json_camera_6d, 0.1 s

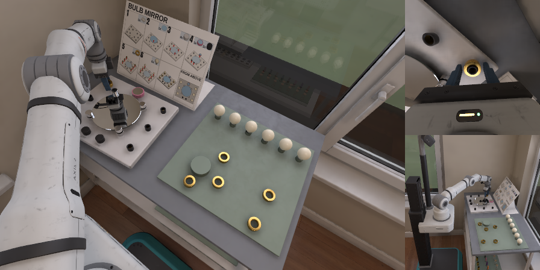R -403 -220 875, -8 56 83, -29 -81 52, 50. Base. Camera 671, 8 -56 -82
{"arm": {"position": [-0.403, -0.220, 0.875], "rotation": [-0.954, 0.194, -0.227, -0.287, -0.807, 0.516], "gripper": 0.050}, "base": [0.000, 0.000, 0.000]}

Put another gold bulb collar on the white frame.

{"arm": {"position": [-0.397, -0.230, 0.856], "rotation": [-0.954, 0.194, -0.227, -0.286, -0.808, 0.515], "gripper": 0.050}, "base": [0.000, 0.000, 0.000]}
